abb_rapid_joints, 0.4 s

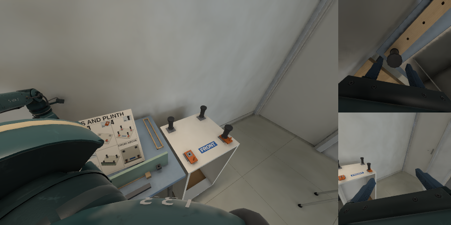R joints -32 8 81 138 110 -73 113, 245 -425 1067, 96 24 -12, 26 -89 38, 110. L joints 77 107 -105 56 -70 69 -54, 129 774 875, 2 0 -100, 3 -100 0, 62. Torso joints 395. Base. Head 33 39. Camera 101 47 1334, 65 42 -63, 54 -84 0
T_ROB_R: MoveAbsJ [-31.8,7.7,81.1,137.6,110.0,-72.8,113.3], vmax, fine, tool0;
T_ROB_R: g_MoveTo 110.0;
T_ROB_L: MoveAbsJ [77.0,107.2,-105.2,56.3,-69.6,69.0,-53.6], vmax, fine, tool0;
T_ROB_L: g_MoveTo 61.6;
Set_torso [394.5];
Set_base [0.0,0.0,0.0];
Set_head [33.0,39.1];

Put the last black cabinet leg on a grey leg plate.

T_ROB_R: MoveAbsJ [-31.8,7.6,81.0,137.5,109.9,-72.8,113.1], vmax, fine, tool0;
T_ROB_L: MoveAbsJ [78.3,102.4,-117.4,52.2,-61.1,61.5,-57.0], vmax, fine, tool0;
